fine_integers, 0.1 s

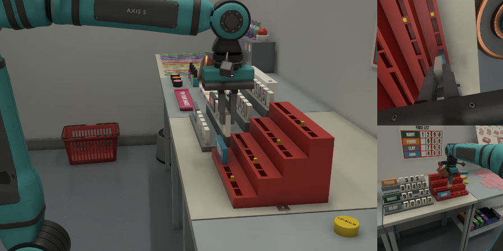R 520 117 139, 0 1 -100, -95 -30 0, 11. Camera 624 -823 432, -19 93 -31, 98 20 -1
51983,11705,13865,-25293,18525,96,1078

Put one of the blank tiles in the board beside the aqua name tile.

52490,8773,9961,-25350,18574,-23,0
